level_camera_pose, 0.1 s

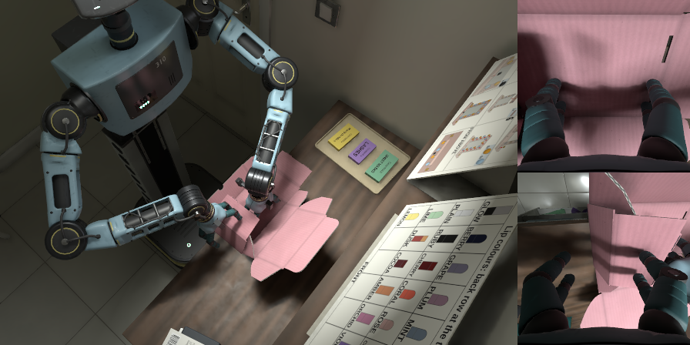R -122 1216 448, 29 96 3, 62 -21 75, 93, tips 19 -53 132, 19 56 131, -19 53 131, -19 -53 131. L -13 1297 536, 0 100 0, 65 0 76, 112, tips 19 66 131, 19 -66 131, -19 -66 131, -19 66 131. Base. Camera 2151, -1 89 46, 100 1 0
R470804362529596503562479575093t500500500i500500500m500500500r500500500 L497824384500600500565500576112t500500500i500500500m500500500r500500500 B500500500

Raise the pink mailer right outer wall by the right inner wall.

R470804362529596503563479575095t500501500i500503500 L497826385500600500565499576101t500497500i500504502m500503502r500495502
